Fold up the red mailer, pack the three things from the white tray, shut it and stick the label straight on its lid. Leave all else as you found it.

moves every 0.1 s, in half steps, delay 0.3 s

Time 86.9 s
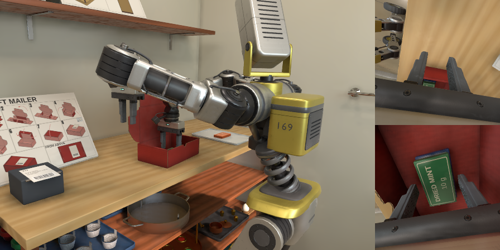C513 R484600553500600500417500555077e547528583 L449561496500600500417500556034e457511424

R567478601
R572496606500504500500
R572502606
R572504606501504498500e582508532
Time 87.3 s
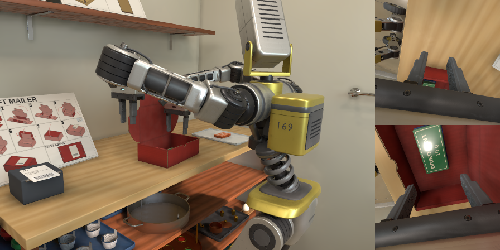C513 R492584565500600500417500556077e556518588 L449561495500600500417500556034e457511424

R572504606501504498500e583504524
R572504604500504500500e580508519
R574506605500504500500e575514515
R575508603501504498500e570514509
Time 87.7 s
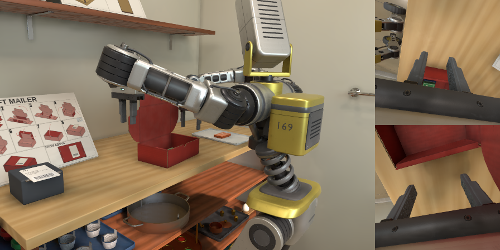C513 R507585588500600500419500558077e576520597 L449561496500600500417500556034e457511424

R577512602501504498500e565518506
R578516600500504500500e558518503
R580518598500504500500
R580516598502504501500
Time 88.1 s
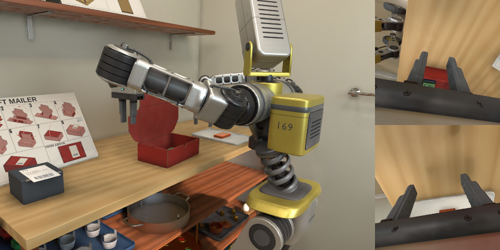C513 R524586611500600500420500560077e593522601 L449561496500600500417500556034e457511424

R578518598503504499500
R577522597501504498500
R564532578500504500500e511510499
R540542548e502508501
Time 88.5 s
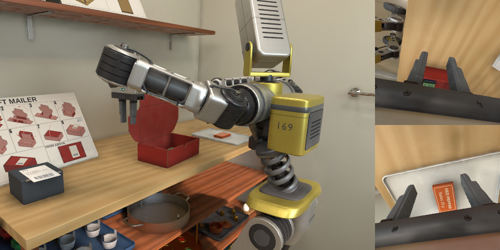C513 R541590632499600500422500563077e605527601 L449561496500600500417500556034e457511424

R516536522e497510501
R504518508e497508501
R499504502
hold
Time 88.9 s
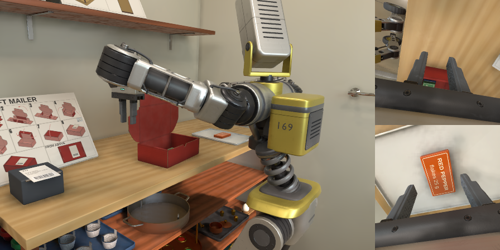C513 R553597647500600499423500564077e608530601 L449561496500600500417500556034e457511424

hold
R500498500
R500502500500500500497
R497516501
R494532500500498500500
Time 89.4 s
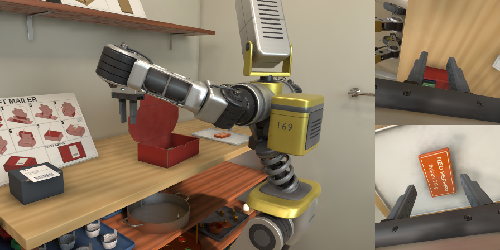C513 R553599647500600500423500564077e607531601 L449561496500600500417500556034e457511424

R496546501
R498548499
R500530500
R500510500
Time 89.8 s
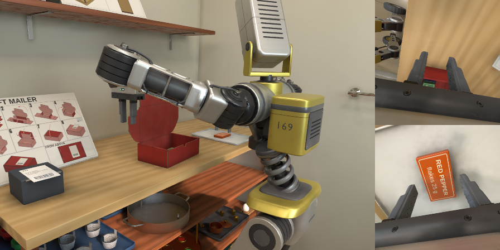C513 R552603647500600500423500564074e606532601 L449561496500600500417500556034e457511424

hold
R500500500500500500473
hold
hold
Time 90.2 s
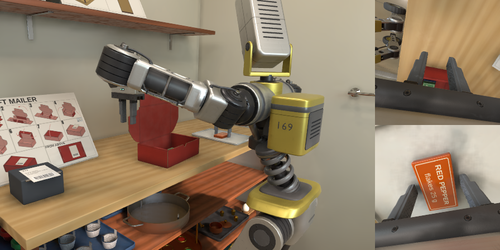C513 R552609647500600500423500564074e605535602 L449561496500600500417500556034e457511424

hold
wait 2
R499448497
R492398491
R470396463500498500500e508462496
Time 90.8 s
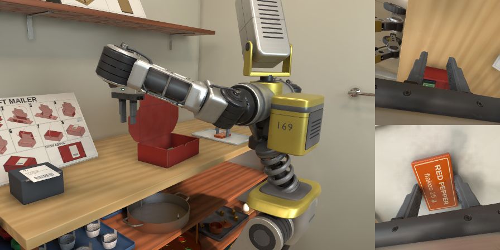C513 R552609647500600500423500564055e605535602 L449561496500600500417500556034e457511424

R449428434501496498500e497466497
R433460414501494498500e484474499
R425480405500494500500e475484500
R423488403498494499500e464488501
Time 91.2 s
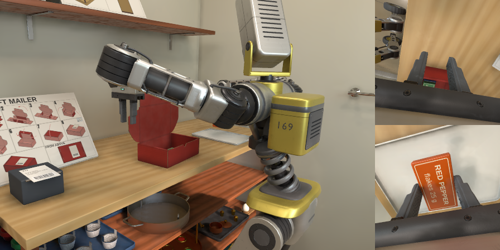C513 R548591642500600500422500563055e607529601 L449561496500600500417500556034e457511424

R423488403e454484500
R422490402497496501500e446480498
R422490400499494502500
R425492399500494500500
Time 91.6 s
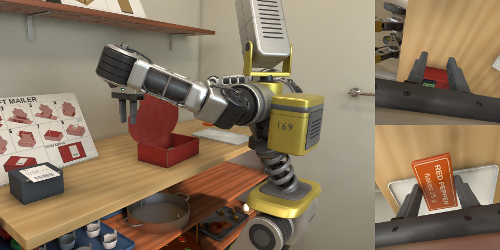C513 R532586622500600500420500560055e602525601 L449561496500600499417500556034e457511424

R427496400500494500500
R429498398e423488484
R432500397e423484478
R432500397e418488472
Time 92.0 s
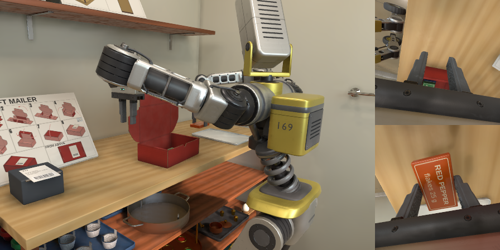C513 R515585600500600501418500557055e589521600 L449561496500600499417500556034e457511424

R430500396e413492464
R430500396e413496458
R433504399e416498453
R440528410
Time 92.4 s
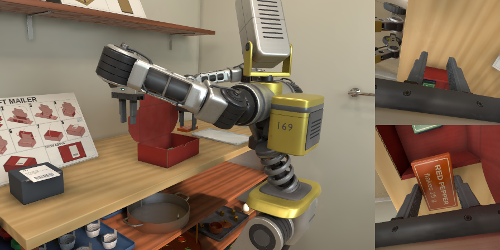C513 R500585577500600501417500556055e571519596 L449561496500600499417500556034e457511424

R450554426
R471566459
R491562489
R500550500
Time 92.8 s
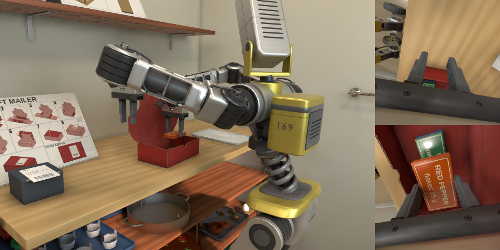C513 R486589557500600500417500556055e553519586 L449561495500600500417500556034e457511424

R501538503e494514498
R499520502500498500500
hold
hold
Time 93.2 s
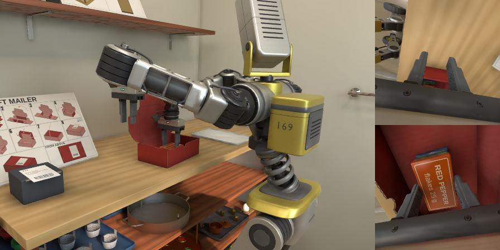C513 R484601553500600500417500556055e547527583 L449561496500600499417500556034e457511424

R502500501500500500514
hold
hold
hold
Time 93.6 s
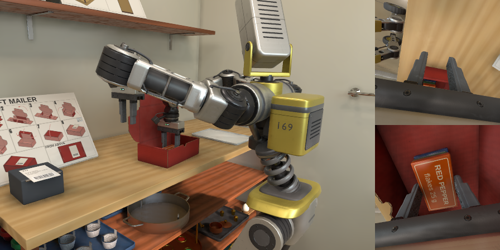C513 R483602553500600500417500555055e546527582 L449561496500600500417500556034e457511424

R500496500
R500470500
R500442500
R500416500
R500410500e508452494
